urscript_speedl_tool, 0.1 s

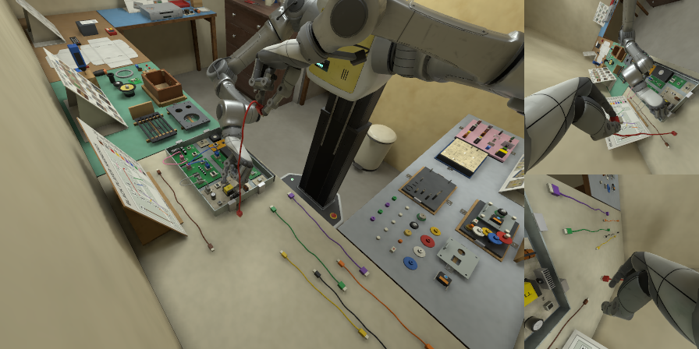R -59 607 501, -40 72 -56, 81 0 -58, 18, tips 15 26 134, 17 75 135, 7 47 80, -11 44 71. L 23 284 460, -35 91 -24, 57 0 -82, 3, tips 16 -36 134, 17 -62 136, 7 -49 67, -11 -47 60. Base. Camera 760, 5 74 67, 100 -7 0

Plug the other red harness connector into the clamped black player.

speedl(in_tool([0.000, 0.000, 0.000, 0.00, 0.00, 0.00]), a=5) # right
rq_move(210) # right
set_thumb([0.000, 0.000, 0.000]) # right
set_index([0.000, 0.000, 0.000]) # right
set_middle([0.000, 0.000, 0.000]) # right
set_ring([0.000, 0.000, 0.000]) # right
speedl(in_tool([0.000, 0.000, 0.000, 0.00, 0.00, 0.00]), a=5) # left
rq_move(255) # left
set_thumb([0.000, 0.000, 0.000]) # left
set_index([0.000, 0.000, 0.000]) # left
set_middle([0.000, 0.000, 0.000]) # left
set_ring([0.000, 0.000, 0.000]) # left
set_base([0.000, 0.000, 0.00])
